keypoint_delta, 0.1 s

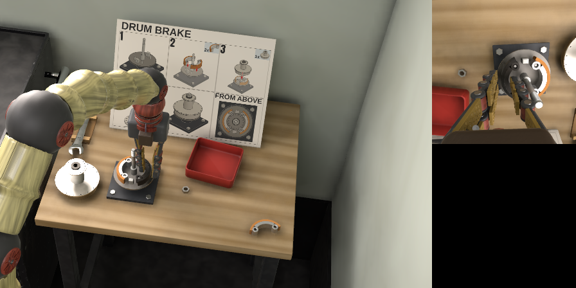R -75 1367 1120, 0 100 0, -99 0 12, 21. Base. Camera 1447, 5 75 66, 100 -7 0

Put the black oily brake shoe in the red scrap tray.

R499512499500499500500499500
